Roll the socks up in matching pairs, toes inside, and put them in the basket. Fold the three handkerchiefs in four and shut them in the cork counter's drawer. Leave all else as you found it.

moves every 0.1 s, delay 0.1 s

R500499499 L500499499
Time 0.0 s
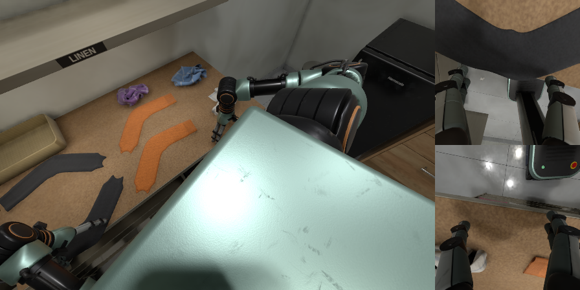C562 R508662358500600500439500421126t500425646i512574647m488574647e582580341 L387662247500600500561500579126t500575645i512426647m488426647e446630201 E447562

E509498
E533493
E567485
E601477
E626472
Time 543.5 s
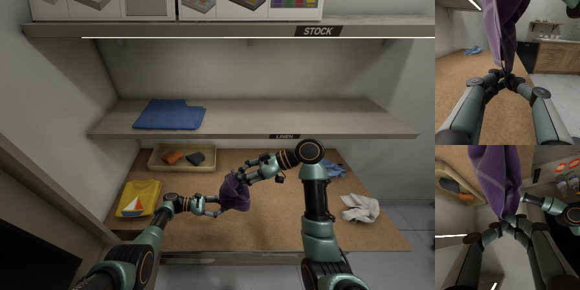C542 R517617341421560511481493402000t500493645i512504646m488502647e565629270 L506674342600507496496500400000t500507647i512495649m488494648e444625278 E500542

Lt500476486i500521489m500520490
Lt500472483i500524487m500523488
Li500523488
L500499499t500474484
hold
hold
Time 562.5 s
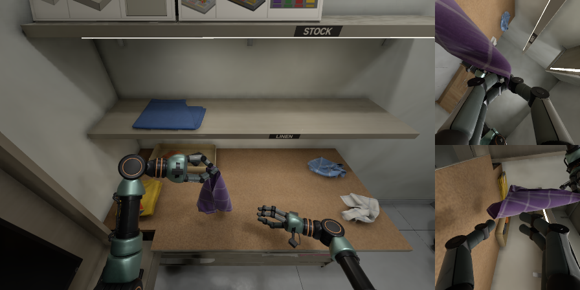C542 R543665327408518534483402506040t500471645i512528646m488528646e591629232 L495607341594528519512419557000t500503645i512497648m488501645e439633262 E500542

hold
hold
hold
hold
hold
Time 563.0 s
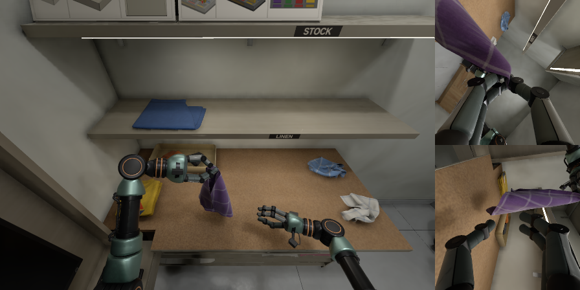C542 R543664327408518534483402506040t500471645i512528646m488528646e591629232 L495607341594528519512419557000t500503645i512497648m488501645e439633262 E500542

hold
hold
hold
hold
hold
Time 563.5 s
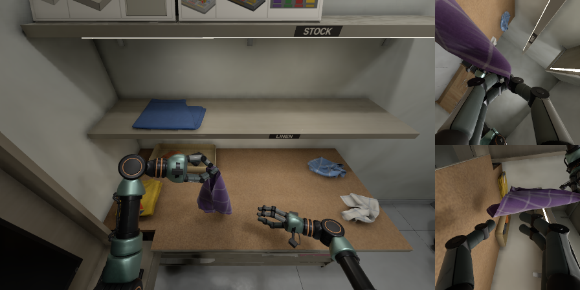C542 R543664327408518534483402506040t500471645i512528646m488528646e591629232 L495607341594528519512419557000t500503645i512497648m488501645e439633262 E500542

hold
hold
hold
hold
hold
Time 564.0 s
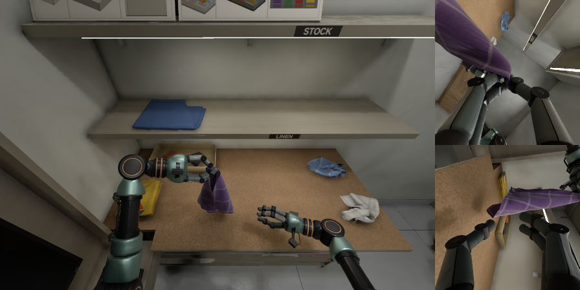C542 R543664327408518534484402506040t500471645i512528646m488528646e591629232 L495607341594528519512419557000t500503645i512497648m488501645e439633262 E500542

hold
hold
hold
hold
hold
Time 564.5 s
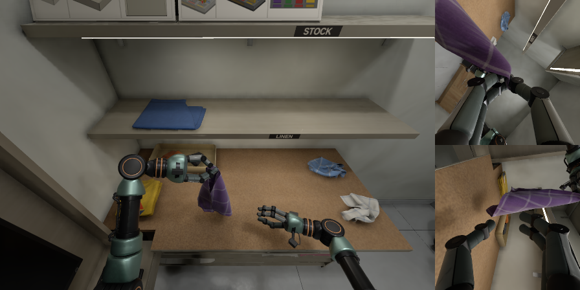C542 R543665327408518534484402506040t500471645i512528646m488528646e591629232 L495607341594528519512419557000t500503645i512497648m488501645e439633262 E500542

hold
hold
hold
hold
hold
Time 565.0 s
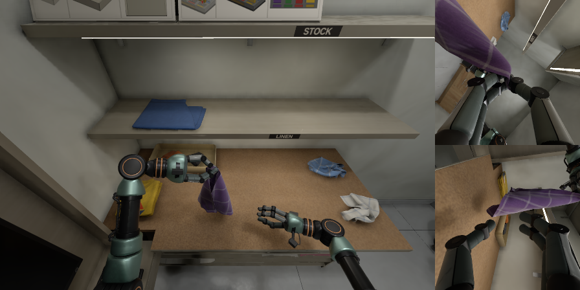C542 R543664327408518534484402506040t500471645i512528646m488528646e591629232 L495607341594528519512419557000t500503645i512497648m488501645e439633262 E500542

hold
hold
hold
hold
hold
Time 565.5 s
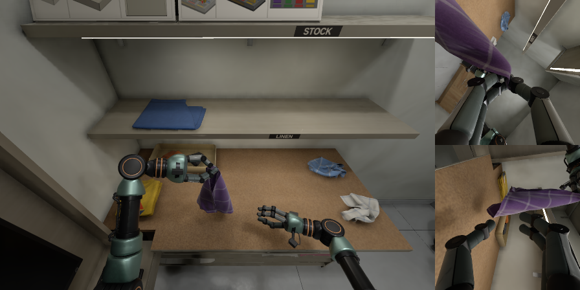C542 R543664327408518534483402506040t500471645i512528646m488528646e591629232 L495607341594528519512419557000t500503645i512497648m488501645e439633262 E500542

hold
hold
hold
hold
hold
